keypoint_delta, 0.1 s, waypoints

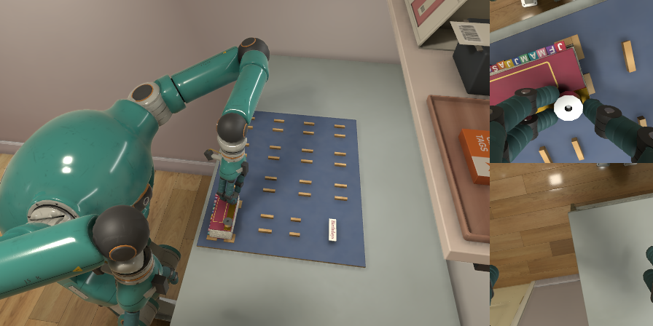R -163 681 321, 0 100 0, 27 0 96, 126, tips 0 -75 146, 12 74 147, -12 74 147. L -32 865 754, 0 100 0, 50 0 86, 20, tips 0 18 146, 12 -19 147, -12 -19 147. Base. Camera 1754, 0 70 71, 100 0 0

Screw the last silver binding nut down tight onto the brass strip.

R500500500 L500500500495500484505500516t500494498i500503499m500505499 B500501500
